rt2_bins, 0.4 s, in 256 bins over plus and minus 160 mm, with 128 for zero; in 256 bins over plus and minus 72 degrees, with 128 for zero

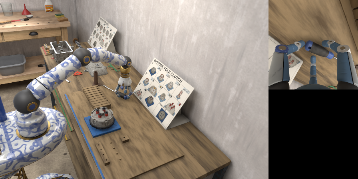R 669 95 43, 1 -1 -100, -26 97 -1, 56, tips 0 -36 147, 31 18 146, -31 18 146. Base. Camera -36 -923 919, 51 66 -56, 82 -57 7

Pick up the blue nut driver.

0 128 128 123 128 128 128 155 128 128 128 128 128 128 128 128 128 128 128 128
